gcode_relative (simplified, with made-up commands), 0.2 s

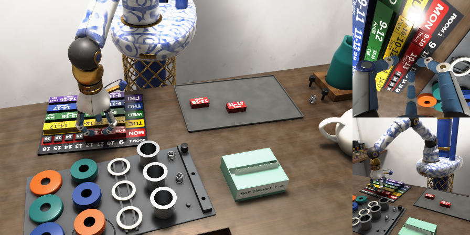R 589 -67 51, -6 -3 -100, 98 18 -7, 39, tips 0 -38 144, 19 12 146, -19 11 146. Base. Camera 1272 171 706, -75 -2 -66, -4 100 1

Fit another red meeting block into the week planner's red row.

G91 G1 X-7.9 Y12.9 Z16.0 A0.0 B0.0 C0.0 S38.5
M100 (thumb) 0.0 1.8 2.0
